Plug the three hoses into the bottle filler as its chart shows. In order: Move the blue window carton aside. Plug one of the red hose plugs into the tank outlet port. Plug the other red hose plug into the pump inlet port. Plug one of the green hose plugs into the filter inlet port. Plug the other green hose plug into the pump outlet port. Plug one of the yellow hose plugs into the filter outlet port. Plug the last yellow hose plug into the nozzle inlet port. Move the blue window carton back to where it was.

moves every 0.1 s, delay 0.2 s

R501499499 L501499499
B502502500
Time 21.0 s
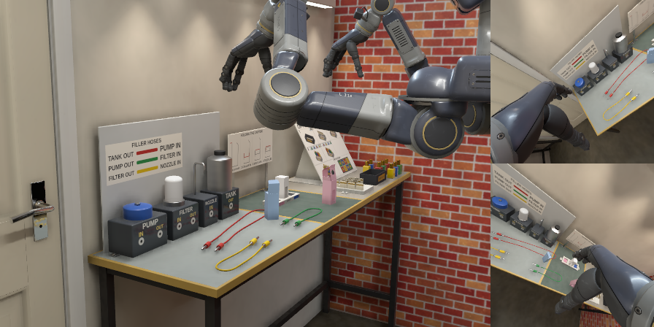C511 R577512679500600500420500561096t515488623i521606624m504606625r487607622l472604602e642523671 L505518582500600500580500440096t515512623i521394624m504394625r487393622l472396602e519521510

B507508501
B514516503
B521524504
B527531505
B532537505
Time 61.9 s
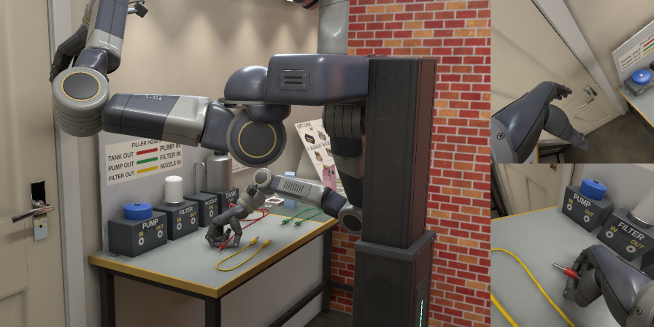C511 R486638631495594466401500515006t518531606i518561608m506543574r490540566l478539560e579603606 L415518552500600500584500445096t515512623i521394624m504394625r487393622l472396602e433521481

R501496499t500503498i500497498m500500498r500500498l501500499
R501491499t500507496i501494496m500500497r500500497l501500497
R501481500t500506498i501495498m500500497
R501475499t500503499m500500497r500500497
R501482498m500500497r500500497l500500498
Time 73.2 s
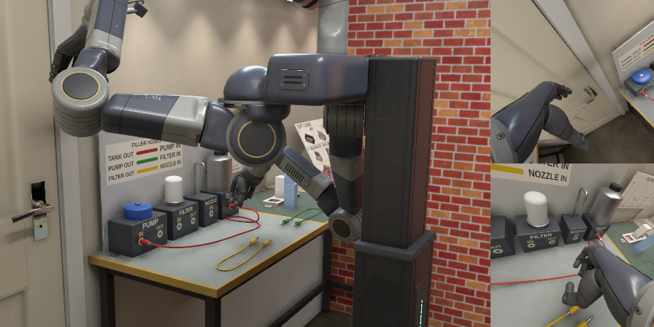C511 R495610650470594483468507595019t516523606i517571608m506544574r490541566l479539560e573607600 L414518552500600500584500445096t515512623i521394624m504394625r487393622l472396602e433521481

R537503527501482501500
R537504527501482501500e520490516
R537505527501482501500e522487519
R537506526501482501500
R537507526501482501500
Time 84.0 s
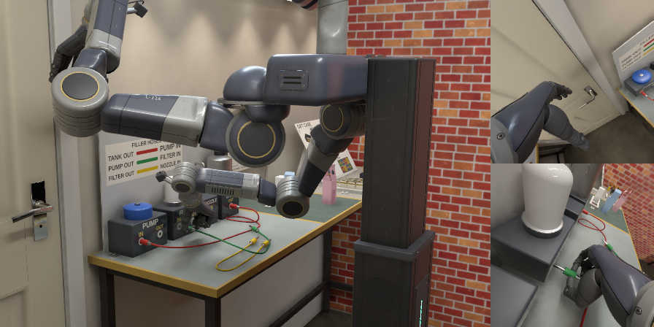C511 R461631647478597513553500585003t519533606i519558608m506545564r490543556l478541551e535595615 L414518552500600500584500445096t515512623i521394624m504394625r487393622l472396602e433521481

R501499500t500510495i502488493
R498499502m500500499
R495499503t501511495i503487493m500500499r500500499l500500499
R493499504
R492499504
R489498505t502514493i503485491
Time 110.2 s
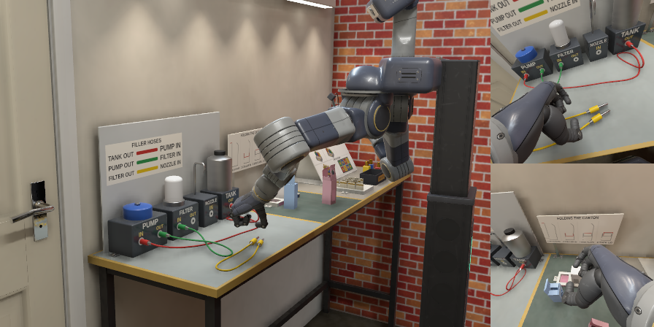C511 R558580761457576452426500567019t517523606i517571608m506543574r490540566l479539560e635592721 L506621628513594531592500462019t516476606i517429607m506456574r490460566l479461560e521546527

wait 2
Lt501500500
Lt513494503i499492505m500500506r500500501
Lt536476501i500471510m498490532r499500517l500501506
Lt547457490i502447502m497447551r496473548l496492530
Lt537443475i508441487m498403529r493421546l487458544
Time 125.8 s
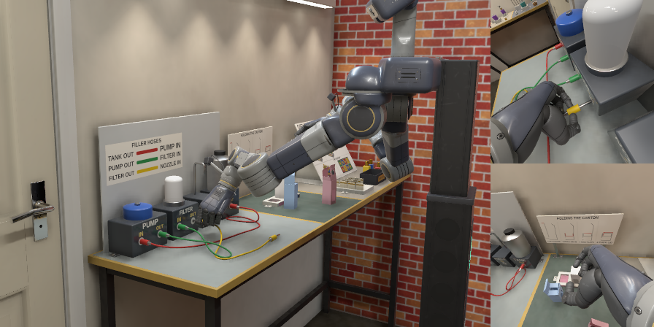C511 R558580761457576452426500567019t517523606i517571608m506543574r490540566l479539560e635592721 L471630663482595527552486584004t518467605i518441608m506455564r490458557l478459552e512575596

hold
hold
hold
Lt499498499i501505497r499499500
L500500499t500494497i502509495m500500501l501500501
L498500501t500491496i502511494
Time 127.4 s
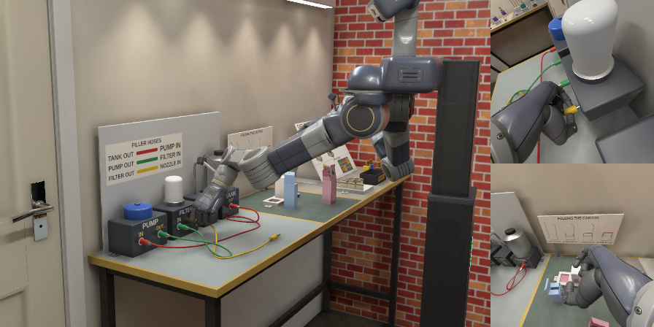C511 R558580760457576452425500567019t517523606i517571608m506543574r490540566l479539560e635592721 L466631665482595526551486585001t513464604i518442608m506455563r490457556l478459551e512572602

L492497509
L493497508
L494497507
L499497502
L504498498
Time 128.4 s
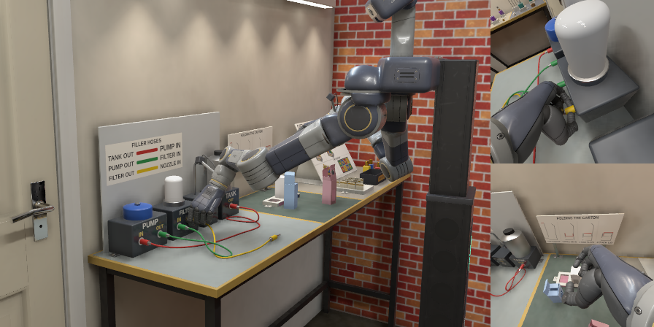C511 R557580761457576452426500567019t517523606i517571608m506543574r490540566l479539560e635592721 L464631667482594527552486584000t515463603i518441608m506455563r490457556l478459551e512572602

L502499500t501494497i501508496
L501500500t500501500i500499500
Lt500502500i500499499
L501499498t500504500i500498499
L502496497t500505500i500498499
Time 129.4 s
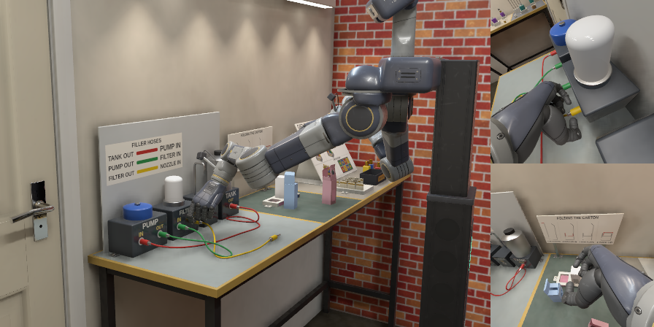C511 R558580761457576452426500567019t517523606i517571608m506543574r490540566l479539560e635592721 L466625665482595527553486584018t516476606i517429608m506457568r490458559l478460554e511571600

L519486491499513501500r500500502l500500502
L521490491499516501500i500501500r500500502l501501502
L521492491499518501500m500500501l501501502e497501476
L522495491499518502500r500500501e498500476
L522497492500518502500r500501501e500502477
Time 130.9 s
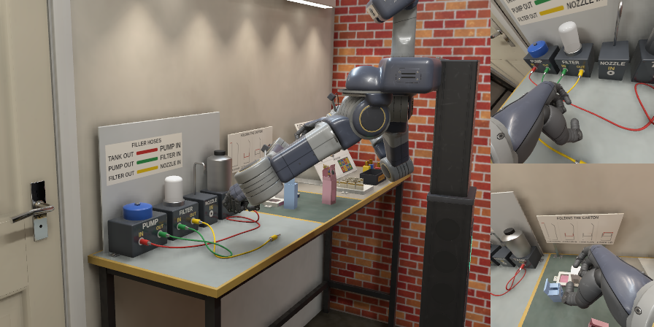C511 R558580761457576452426500567019t517523606i517571608m506543574r490540566l479539560e635592721 L501617653503594533599494508019t517477607i517430608m506456574r490460566l479461559e510572563

L522504493501518501500e503491480
L522505493501518501500e503490480
L522506493501518501500e504490482
L521507494501518501500e504490483
L521509494501518501500e503489484
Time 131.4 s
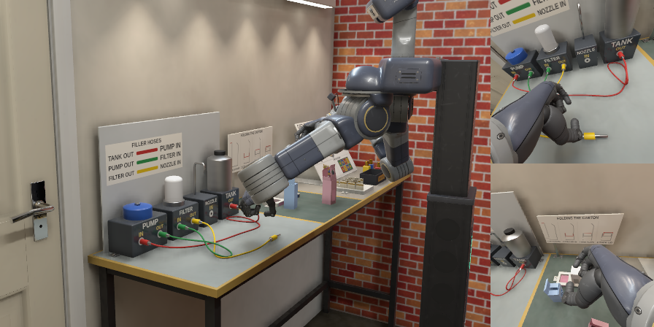C511 R558580761457576452426500567019t517523606i517571608m506543574r490540566l479539560e635592721 L514619650512594531596497473019t517477607i517430608m506456574r490460566l479461559e512569552

L520511494502518501500e503489486
L517513494502517501500e502489488
L513516496501512501500
L509517497500506500500
L505511498
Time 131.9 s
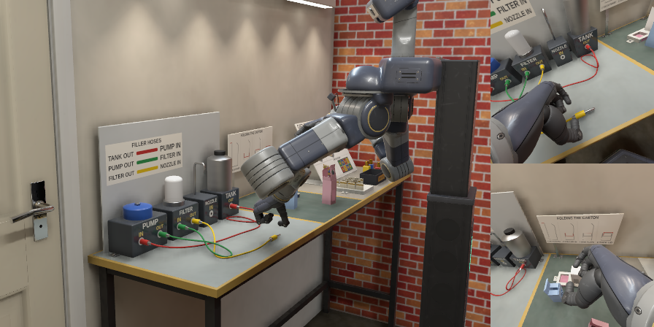C511 R558580761457576452426500567019t517523606i517571608m506543574r490540566l479539560e635592721 L524626647519594528582500443019t517477607i517430608m506456574r490460566l479461559e514563543

L502503499500501500500
hold
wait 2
L500500499
hold
L500500499
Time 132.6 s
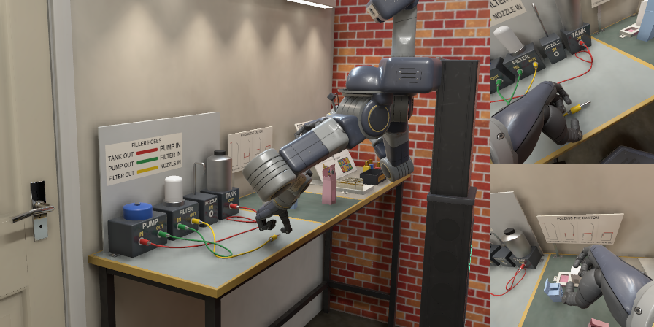C511 R558580761457576452426500567019t517523606i517571608m506543574r490540566l479539560e635592721 L526630647520594527580500440019t517477607i517430608m506456574r490460566l479461559e515564543

hold
L500499500
hold
L500500500500499500500t501496500i501504500
L496505503501497500500t501493498i501506498m500500499r500500499
L493510507501495500500t500497500i500503500m499500500r500499500
L495514507500495500500t500494498i501507498m500500499r500500499l500499499
L498517504500496500500t501486495i502514494m500500497r500500497l500499498
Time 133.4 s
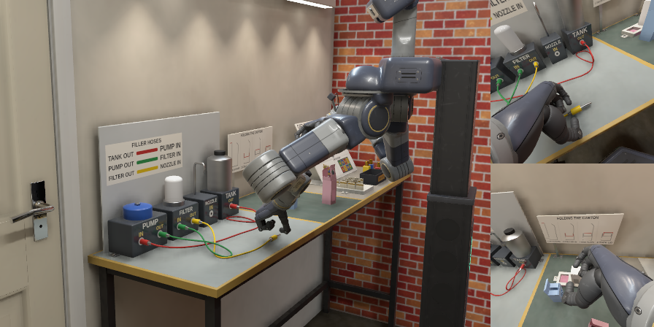C511 R558580761457576452426500567019t517523606i517571608m506543574r490540566l479539560e635592721 L525631648520594528581500442014t517474606i518433607m506456574r490460566l479461559e516566543

L500515500t500500499i500502500m501500500r500500501l500500501
L500511499t500505502i499494502m500500502r500500501
L500509498t499508503i498491504m500500502r500500502l500500501
hold
L501501499t500503502
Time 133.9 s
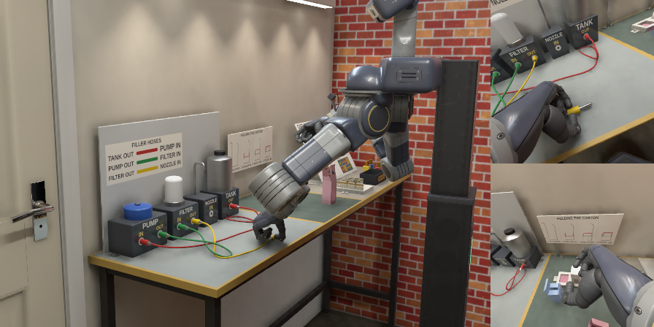C511 R558580761457576452426500567019t517523606i517571608m506543574r490540566l479539560e635592721 L523638650519594529585500447007t518469604i518438606m507457573r490460566l478461559e518573545

hold
hold
L501500499t500499501i500503501
L500500500t500497501i500504501e497498502
Li500505500e498498502
Lt500496500i501505500
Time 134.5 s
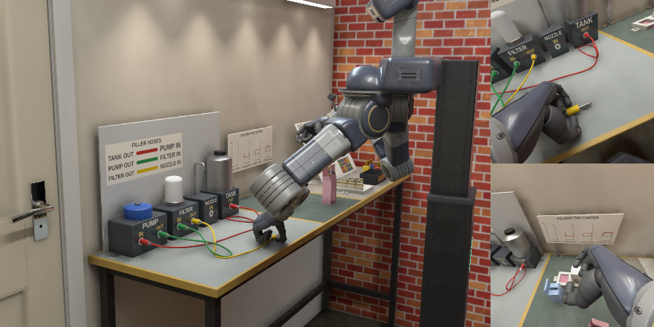C511 R558580761457576452426500567019t517523606i517571608m506543574r490540566l479539560e635592721 L523638650519594529585500447011t517471606i517434608m506457574r490460566l478461559e519573546

Li501505500
L500500499i501505500
L500497499t500503500i500505500
L501491499t500500499i500502499
L501481499t501495498i501504497m500500497r500500498l501500498
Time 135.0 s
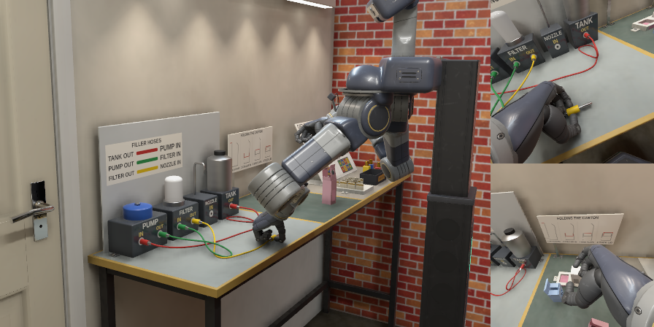C511 R558580761457576452426500567019t517523606i517571608m506543574r490540566l479539560e635592721 L523638650519594529585500447004t518468606i518440608m506457574r490460566l478461559e518573546

L501475499t501494498r500500497
L501482499m500500497l501499497e493490500
Lm500500497r500500497e496495501
Lm500500497r500500497l500500498
Lt500497499m500500497r500500497l500500498
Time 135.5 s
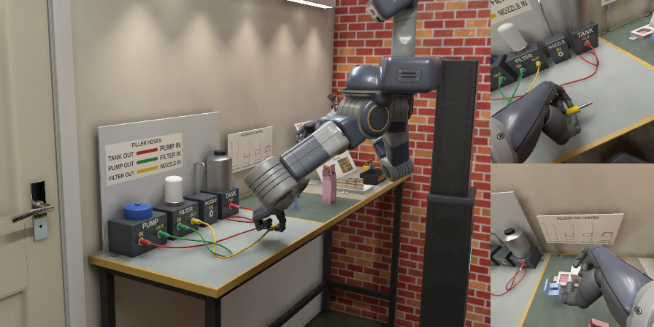C511 R558580761457576452426500567019t517523606i517571608m506543574r490540566l479539560e635592721 L523630650518594529585500447003t518467606i519442608m506457571r490460563l479460557e516569546

hold
Li500505498m500500497r500500497l500499498
L497495502
L491487509
L482485518m500499498r500499499l500499498e484488519
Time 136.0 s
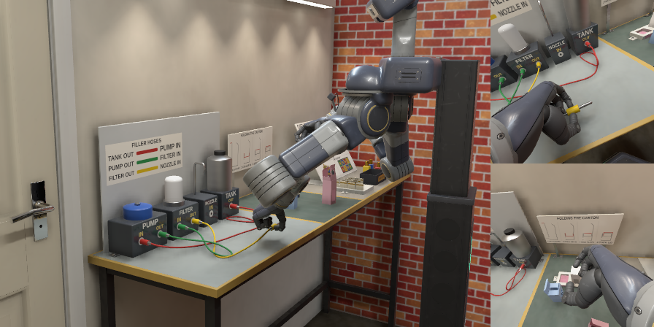C511 R558580761457576452426500567019t517523606i517571608m506543574r490540566l479539560e635592721 L523630650519594529585500447003t518467606i519441608m507456567r490460560l479460554e516568546

L474490528500499500500e481489528
L474494527499495499500e486496529
L484497517498489496500r499499499e493503524
L491499509498484495500e497508521
L493499506498483495500r499499499
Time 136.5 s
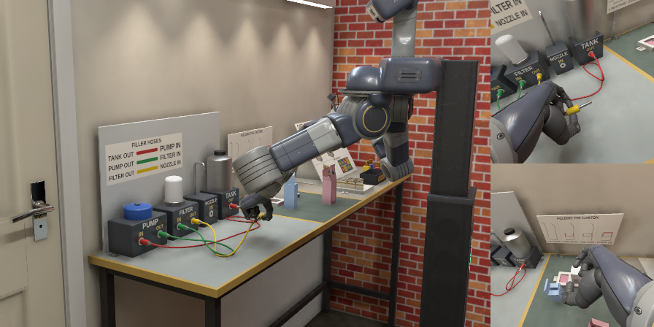C511 R557580761457576452426500567019t517523606i517571608m506543574r490540566l479539560e635592721 L512625661519594529586498450003t518467606i518441608m507455564r490459558l478458552e508564557

L493499506497483494500r500499499
L493500507498483493500
L493500507498484494500
L493500506498484494500e499504519
L493500506499484494500e500504517
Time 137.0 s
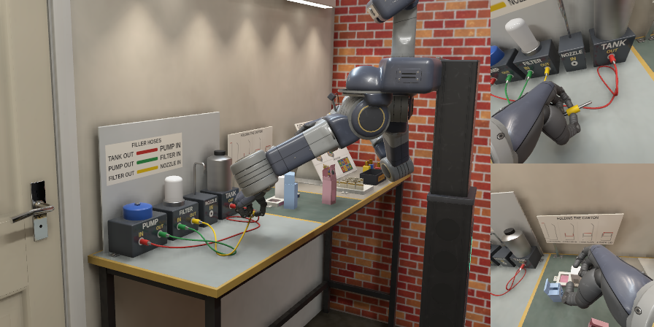C511 R558580761457576452426500567019t517523606i517571608m506543574r490540566l479539560e635592721 L508624666520593531597486479003t518467606i518441608m507455564r490458556l478458551e508569568

L493500506500484494500e501504516
L493501506500483493500e501504516
L492501506501483493500e502505515
L493500506501484494500e502504514
L493500506501484494500e502504513
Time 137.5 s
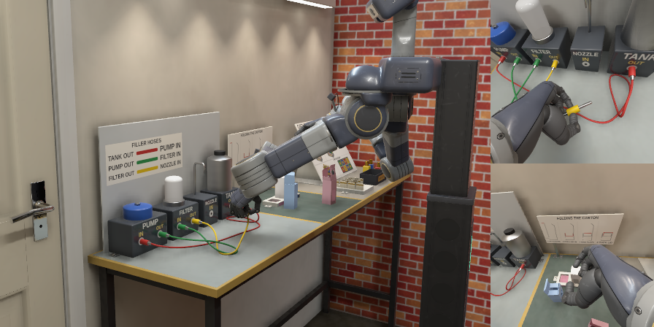C511 R558580761457576452426500567019t517523606i517571608m506543574r490540566l479539560e635592721 L504625671522591535596473510003t518467606i518441608m507455564r490458556l478458551e508571577

L493501506502484493500e502504512
L492501505503484494500
L493501505503484494500
L493502505503483494500
L493503505503483494500
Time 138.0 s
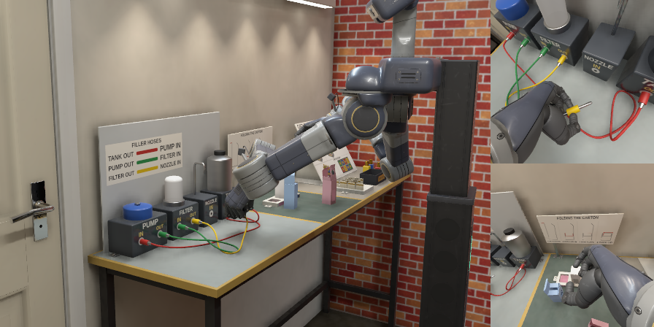C511 R558580761457576452426500567019t517523606i517571608m506543574r490540566l479539560e635592721 L499625675521587545584461538003t518467606i518441608m507455564r490458556l478458551e509574584

L493504504504484494500
L493505503505484495500e503503505
L493505503505484495500
L493504503505484495500
L493504503505484496500
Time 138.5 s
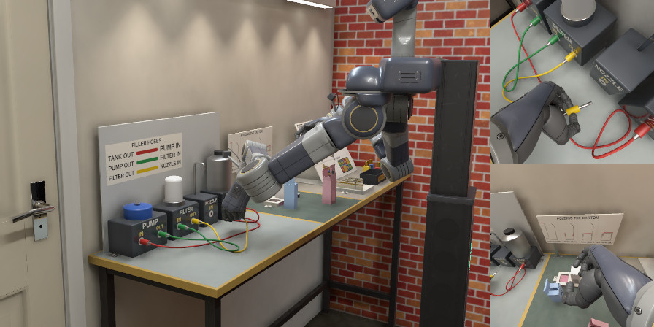C511 R558580761457576452426500567019t517523606i517571608m506543574r490540566l479539560e635592721 L495628678514581556563449558003t518467606i518441608m507455564r490458556l478458551e512577588

L492503504505486497500
L492502504504489498500
L493500503502494499500
L497499501501498499500
hold
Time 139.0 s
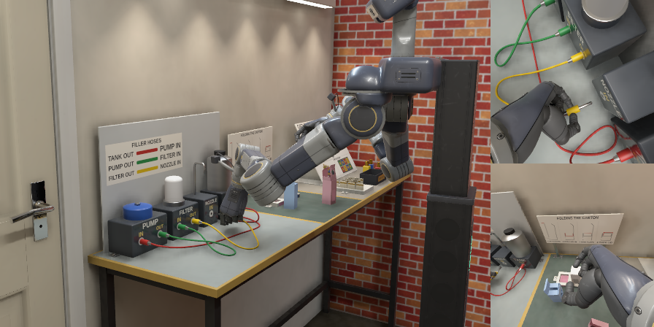C511 R558580761457576452426500567019t517523606i517571608m506543574r490540566l479539560e635592721 L490630681503575566541439568003t518467606i518441608m507455564r490458556l478458551e514579591

L501499498
hold
L498500500499501499500
L493500504498502497500
L491499506498501497500
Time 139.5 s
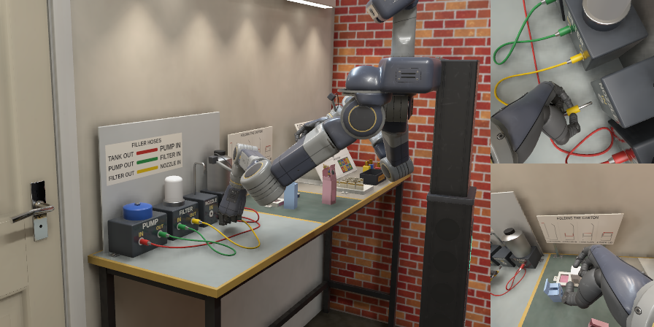C511 R558580761457576452426500567019t517523606i517571608m506543574r490540566l479539560e635592721 L489629682503575566539438568003t518467606i518441608m507455564r490458556l478458551e514579591

L493499504499500498500
L495499502
L496499501
L497499500
hold
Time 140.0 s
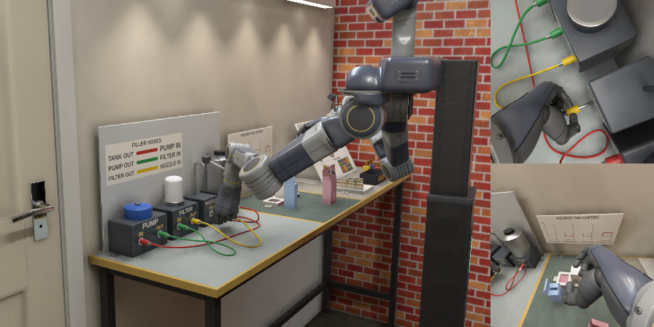C511 R558580761457576452426500567019t517523606i517571608m506543574r490540566l479539560e635592721 L485630685507576564538439569003t518467606i518441608m507455564r490458556l478458551e513576596

hold
hold
L501499499t499494497i501508496r500500501l501500501
L500499499t500490495i502511494
L498499501t500489494i502512493r500499500e497494504
L495499503t501488494i503513493m500500499l500500499
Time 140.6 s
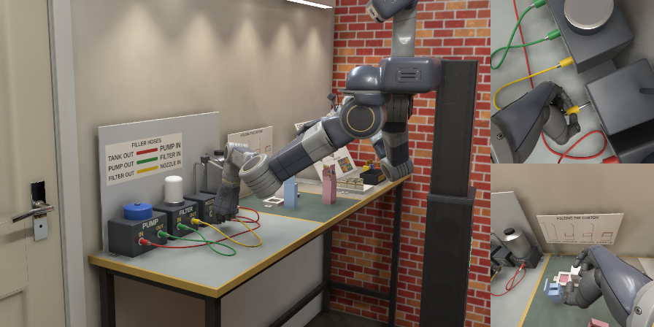C511 R558580761457576452426500567019t517523606i517571608m506543574r490540566l479539560e635592721 L484630685507576564538439569003t518467606i518442608m507455564r490458557l478458551e513576596

L493499504r500499499
L492499505t501486493i503515492
L491498506t502484491i504517490
L490497507t503482490i504519488
L491498508t504480488i505521485r500500499
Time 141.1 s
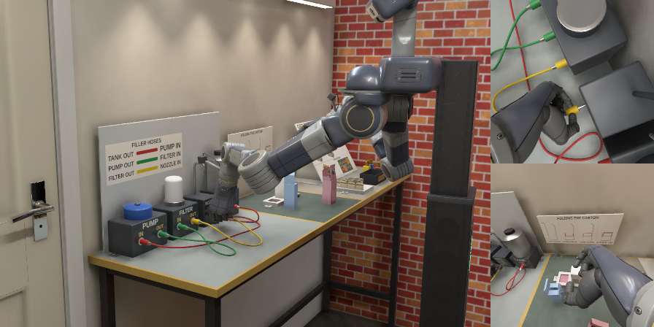C511 R558580761457576452426500567019t517523606i517571608m506543574r490540566l479539560e635592721 L482630687507577564538439569002t516466605i518442608m507455563r490457557l478458551e512574599

L490497509t504478487i505524483
L488496510t506477486
L488497510i506524483
L491497508t505478486
L491497508
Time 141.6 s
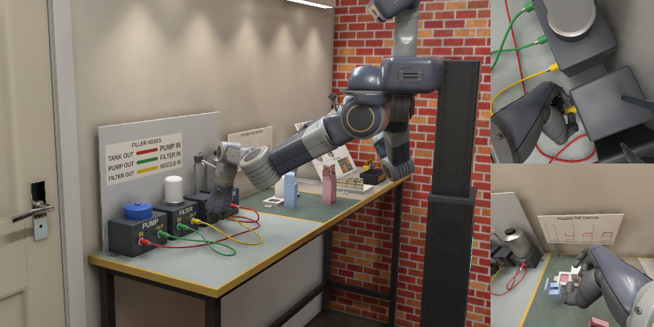C511 R558580760457576452426500567019t517523606i517571608m506543574r490540566l479539560e635592721 L478630689507577564537439570000t516464604i518441608m507455563r490457556l478458551e512572603

L490497508
L492497506
L498498501
L503498496
L503498496
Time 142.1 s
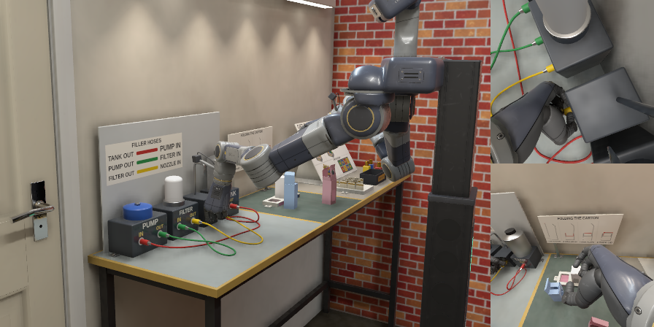C511 R558580760457576452426500567019t517523606i517571608m506543574r490540566l479539560e635592721 L477630690507577564537439570000t514463604i518441608m507455563r490457556l478458551e513571605

hold
hold
hold
Rt500498504i499504506m500500504 L502499498
Rt501489514i500514515m499504522
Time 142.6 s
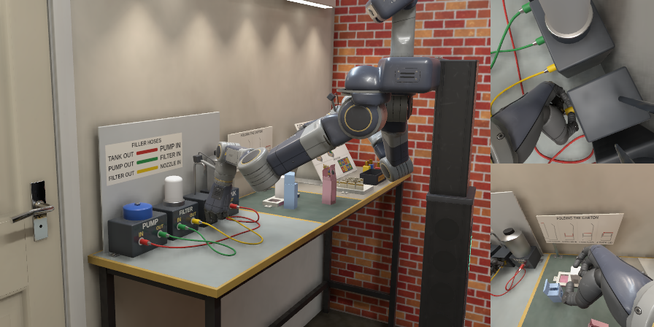C511 R558580761457576452426500567019t517523606i517571608m506543574r490540566l479539560e635592721 L478630689506576564538439569000t516464604i518441608m507455563r490457556l478458551e512573602

Rt502476517i503527516m498525542 L502499498
Rt498469512i506528510m499549544
Rt498476504i506519502m499557528
Ri504508500m502537509
Rt499495499m502520501
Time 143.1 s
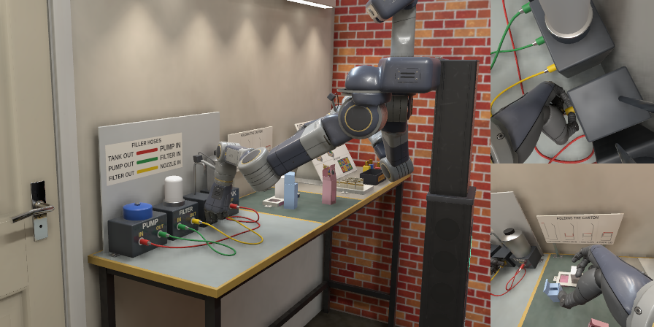C511 R558580761457576452426500567065t518501624i519597625m504565616r490540566l479539560e635592721 L478630689507576564538439569000t516464604i518441608m507455563r490457556l478458551e512573602

Ri501501500
hold
hold
R501499493500504500500t500504501i500497501m500496499 L501499498t503483490i505520487
R501499488500509500500t500512501i500488501m500488499 Lt501494497i502508497
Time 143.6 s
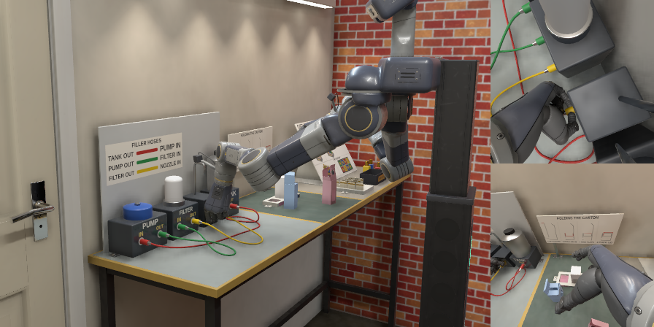C511 R558580761457576452426500567096t515488623i523605624m506606626r490540566l479539560e635592721 L478630689507576564538439569000t516464604i518441608m507455563r490457556l478458551e512573602

R501500485500514500500t500512501i500486501m500489500 Lt500501500i500499500
R501501484500517500500t500513500i500489500m500488500 L502499498t500502500i500498500
R501501484500519500500t500505500i500497499m500495500 L501497496t500503500i499498499
R500501484500519500500t500505500i500496500m500495500 L501493492t500504500i499497499
R501501484500518500500t500506500i500498500 L500486487t500512501i499490499m500501505r500502504l500502504
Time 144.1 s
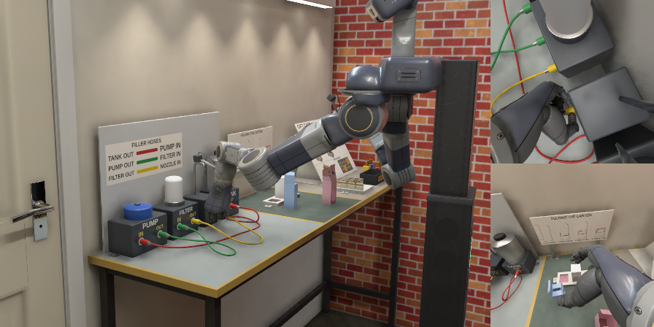C511 R557581756448576461440500580077t515501624i523592626m506594625r490540566l479539560e635598713 L478629689507576564538439569003t516465605i518439609m507455563r490457556l478458551e512573602

R501501484500518500500t500516500i500493501m500493500r500500498l500501498 L501482482500501501500t500509501i499491499m500500506r500501504l500501503e493497483
R501502483500518499500t500505500i500497500m500497500r500500499l500501500 L505478477498503502500m500499507r500502507l501502506
R501503484500518499500t500496500i501500500m500499500r500500501 L510475473496505503500t501501501i500499500m500500506
R502504485500519500500i500502500m500502500r500500501l501500501 L510474466493508505500m500501505r500500503l500500503
R502504485501519500500i500502500 L508476460491511508500r500500502l500500502e493493472
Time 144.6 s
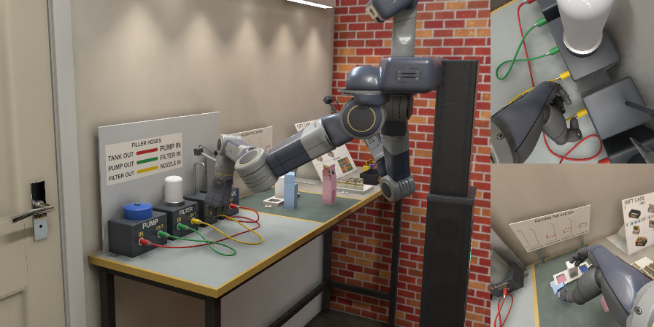C511 R557582748438576482473500596057t515514624i523585626m506586625r490540565l478539559e630606699 L479622681507577563540440569019t516476606i517429607m507456569r490459560l478460555e510572594

R503505485501518499500 L506479457490512509500r500500502l500500502e493491468
R503507486500518499500 L505481455490512509500e495491467
R504508489500519500500 L505482456491512510500m500500501r500500502e498492465
R505509491500519500500 L504483456492512510500e500491463
R506510493500519499500 L504484455493512510500e503491460
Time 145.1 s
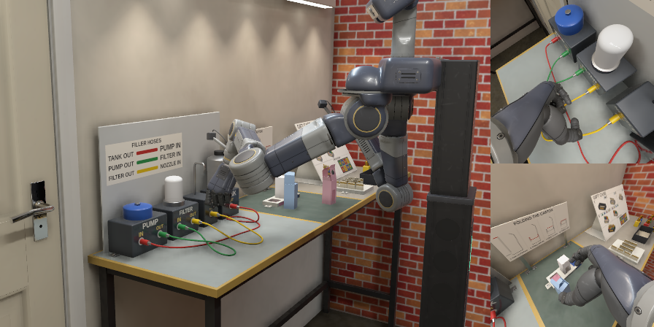C511 R558585741436576505508500600067t515506624i523588626m506588625r490540566l479539560e624610682 L483610659506587549561458567018t517476607i517430608m507457574r490459565l479461559e506569577

R506513496500517500500 L504484456493512511500e506490458
R503525500500511500500 L504486458494512511500e509489458
R500538502500505499500 L504487459494512510500
R495537503 L503487457495512511500
R490529505 L503487457496512512500e527487449
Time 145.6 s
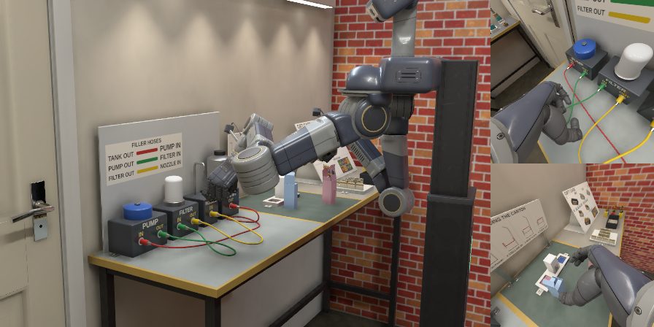C511 R560593739440576524538501592067t515506624i523588626m506588625r490540566l479539560e621609663 L484601634496593537582482555018t517476607i517430608m507457574r490459566l479461559e509564554

R493517505 L504488463497509509500e527485456
R499507503 L503491471498504504500
L502495483499501502500
hold
L500499500500500500500
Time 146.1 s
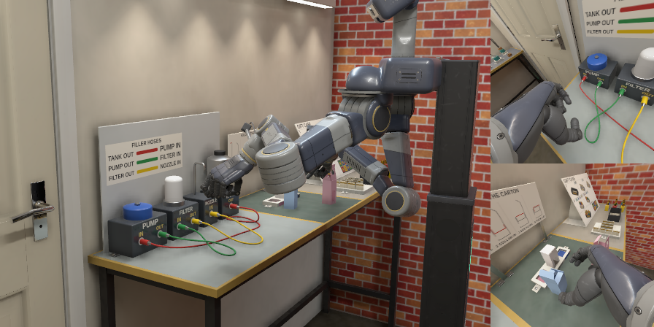C511 R556606741441577525540500592067t515506624i523588626m506588625r490540566l479539560e620606650 L485595613487594532592500540018t517476607i517430608m507457574r490459566l479461559e522557530

hold
R501499500
hold
hold
L502499501
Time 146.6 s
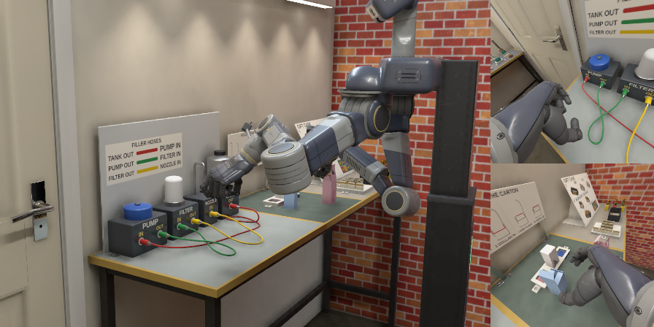C511 R556606741441577525540500592067t515506624i523588626m506588625r490540566l479539560e620606650 L485595611486594532592500539018t517476607i517430608m507457574r490459566l479461559e524557528

hold
hold
hold
R493511505
R485522509
R482526510
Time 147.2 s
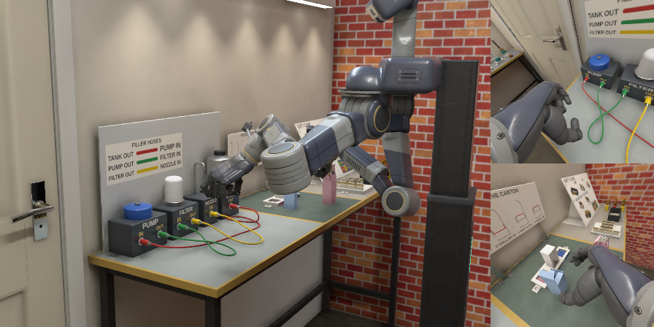C511 R556606741441577525540500592067t515506624i523588626m506588625r490540566l479539560e620606650 L485595611486594532592500540018t517476607i517430608m507457574r490459566l479461559e523557529

R483525509
R486520507
R490514505
R495507502
hold
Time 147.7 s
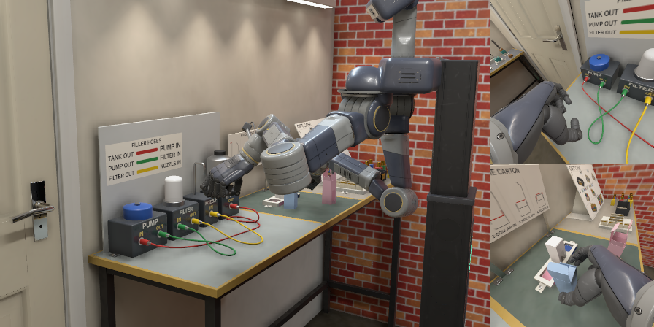C511 R547619745441577525540500592067t515506624i523588626m506588625r490540566l479539560e621608657 L485595611486594532592500540018t517476607i517430608m507457574r490459566l479461559e523557529

R501500500
hold
Rt500505500i500497500m500496500
Rt500512500i500489500m500488500
Rt500512500i500489500m500488500
Rt500511500i500489500m500488500
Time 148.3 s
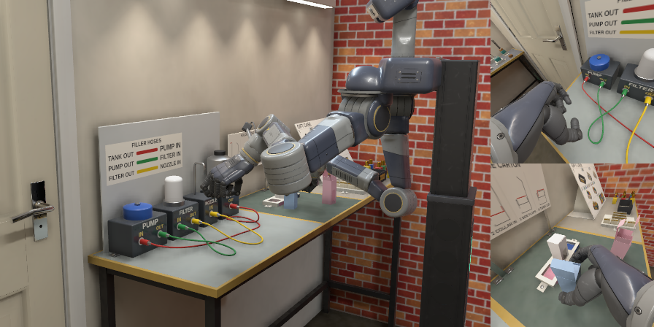C511 R545621746441577525540500592063t515508624i523586626m506586625r490540566l479539560e621609659 L485595611486594532592500540018t517476607i517430608m507457574r490459566l479461559e523557528

Rt500510500i500489500m500495500
Ri500494500m500495500
Rt500503500i500495500m500495500
Rt500501499i500498499m500498499
Rt500505499i500496499m500498499r500500497l500500497
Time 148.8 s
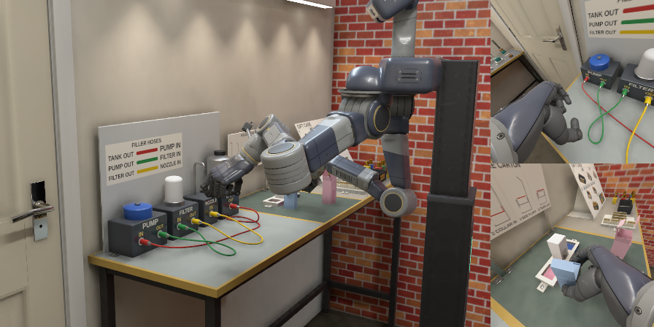C511 R545621746441577525540500592036t515521625i524572626m506572625r490540566l479539560e621609659 L485595611486594532592500540018t517476607i517430608m507457574r490459566l479461559e523557528

Ri500497499m500499499
Rt501508499i500495500m500497500r500500497
Rr500500497l500500498
Ri499495499r500500497l500500498
Rm500496499r500500497l500501498
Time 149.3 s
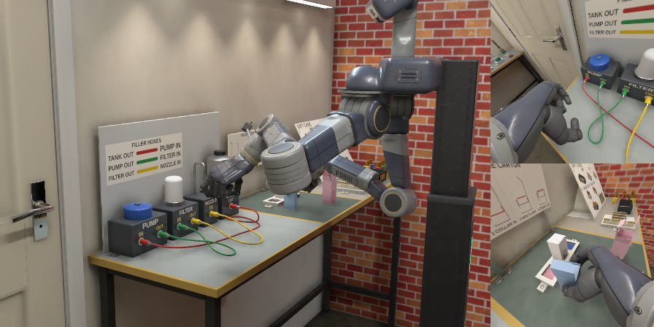C511 R545621746441577525540500592035t515521625i524571626m507571625r490540563l479539557e621609659 L485595611486594532592500540018t517476607i517430608m507457574r490459566l479461559e523557528

hold
R501499501m500497499r500501498l500501498
hold
hold
Rr499501499
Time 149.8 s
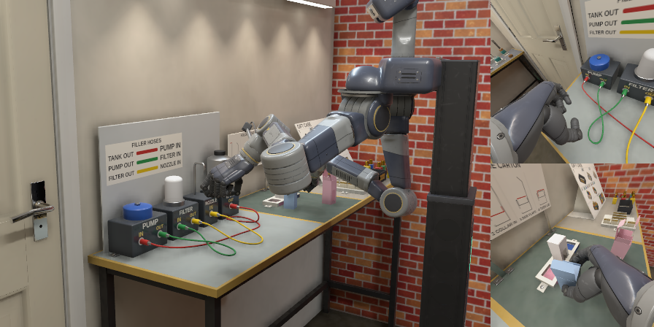C511 R545620746441577525540500592035t515521625i524570626m507571625r490541559l478541554e621609659 L485595611486594532592500540018t517476607i517430608m507457574r490459566l479461559e523557528

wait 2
R501495500
R500489498
R496483490500497500500
R492480483500493500500
R489483479500489500500
R488489477500486500500
